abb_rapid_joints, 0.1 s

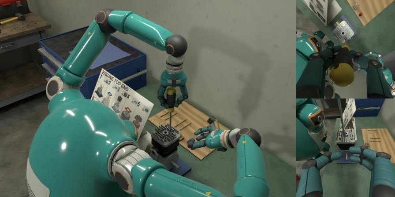R joints 11 106 3 121 -20 62 -169, 319 -217 288, -7 83 -56, 100 7 -1, 16, tips 0 -17 129, 12 16 130, -12 16 131. L joints 154 29 -94 86 -37 84 37, 302 -110 398, 1 1 -100, 72 -69 0, 17, tips 0 17 145, 12 -17 146, -12 -17 147. Torso joints 467. Base. Camera -285 -659 1017, 52 61 -60, 76 -65 0
T_ROB_R: MoveAbsJ [10.7,106.4,2.7,120.7,-20.5,61.9,-168.8], vmax, fine, tool0;
T_ROB_R: g_MoveTo 15.5;
T_ROB_R: Set_thumb [0.0,-16.9,129.2];
T_ROB_R: Set_index [11.5,15.5,130.3];
T_ROB_R: Set_middle [-11.5,15.9,130.5];
T_ROB_L: MoveAbsJ [153.7,28.5,-93.5,86.0,-37.3,83.7,37.5], vmax, fine, tool0;
T_ROB_L: g_MoveTo 17.2;
T_ROB_L: Set_thumb [0.0,17.3,145.1];
T_ROB_L: Set_index [11.5,-16.8,146.0];
T_ROB_L: Set_middle [-11.5,-17.1,146.6];
Set_torso [466.8];
Set_base [0.0,0.0,0.0];

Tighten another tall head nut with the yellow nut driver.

T_ROB_R: MoveAbsJ [10.7,106.4,2.7,120.7,-20.5,61.8,-168.8], vmax, fine, tool0;
T_ROB_R: g_MoveTo 15.7;
T_ROB_R: Set_thumb [0.0,-17.7,129.3];
T_ROB_R: Set_index [11.5,15.9,130.2];
T_ROB_R: Set_middle [-11.5,16.0,130.5];
T_ROB_L: MoveAbsJ [154.8,28.7,-94.4,86.6,-36.0,82.9,62.7], vmax, fine, tool0;
T_ROB_L: g_MoveTo 1.7;
T_ROB_L: Set_thumb [0.0,1.2,138.1];
T_ROB_L: Set_index [11.5,-4.9,141.2];
T_ROB_L: Set_middle [-11.5,-1.6,140.7];
